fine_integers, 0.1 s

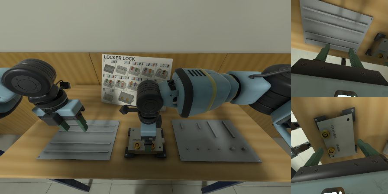R 414 -8 67, 1 0 -100, 100 0 1, 110. L 411 261 125, 0 0 -100, 0 -100 0, 60. Base. Head 0 40. Camera 208 1 445, 77 0 -64, 0 -100 0
41389,-827,6675,22221,22177,136,10952,41111,26135,12545,31401,9,-27,5989,0,0,0,10,6989

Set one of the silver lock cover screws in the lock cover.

41148,-4110,7390,21869,22524,135,6952,41106,26077,12554,31405,9,-28,5989,-8,-7,0,15,6993
